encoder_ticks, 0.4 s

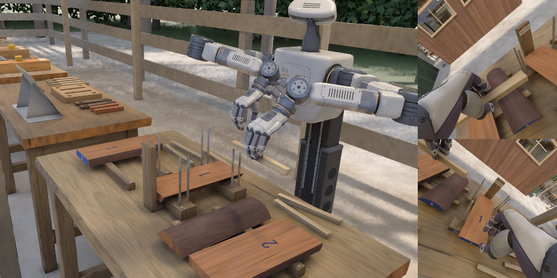R joints 105 13 -96 130 -116 98 -57, 393 25 236, 6 5 -100, 99 -9 5, 27, tips 15 26 125, 21 68 126, 4 68 126, -12 68 122, -27 71 109. L joints 94 66 -88 115 -117 63 -127, 570 264 251, 9 -6 -99, -99 7 -10, 15, tips 16 -31 124, 21 -61 125, 4 -61 125, -12 -60 122, -27 -59 109. Torso joints 757. Base. Camera 1307 1022 688, -56 -75 -35, -81 59 3
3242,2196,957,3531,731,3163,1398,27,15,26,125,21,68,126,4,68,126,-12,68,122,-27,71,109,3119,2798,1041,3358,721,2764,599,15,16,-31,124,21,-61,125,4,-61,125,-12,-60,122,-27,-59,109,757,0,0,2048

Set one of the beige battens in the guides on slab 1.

3243,2197,959,3532,733,3163,1397,27,15,26,125,21,68,126,4,68,125,-12,68,122,-27,70,109,3118,2613,1030,3145,717,2747,581,0,15,-46,119,21,-52,122,4,-58,124,-12,-57,121,-27,-59,109,756,0,0,2048
